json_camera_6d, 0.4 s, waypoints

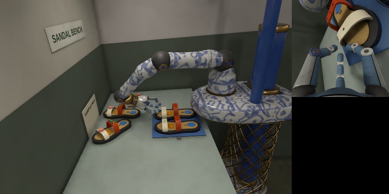R 74 61 1185, 89 25 39, -40 83 38, 23, tips 0 -17 147, 20 13 147, -15 9 147. Base. Camera 638, -9 -89 -44
{"arm": {"position": [0.074, 0.061, 1.185], "rotation": [0.226, 0.493, -0.840, -0.404, 0.832, 0.380], "gripper": 0.023, "thumb": [0.000, -0.017, 0.147], "index": [0.020, 0.013, 0.147], "middle": [-0.015, 0.009, 0.147]}, "base": [0.000, 0.000, 0.000]}

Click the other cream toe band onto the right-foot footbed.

{"arm": {"position": [0.075, 0.040, 1.168], "rotation": [0.238, 0.464, -0.853, -0.505, 0.809, 0.299], "gripper": 0.008, "thumb": [0.000, -0.012, 0.147], "index": [0.012, 0.007, 0.146], "middle": [-0.010, 0.006, 0.146]}, "base": [0.000, 0.000, 0.000]}
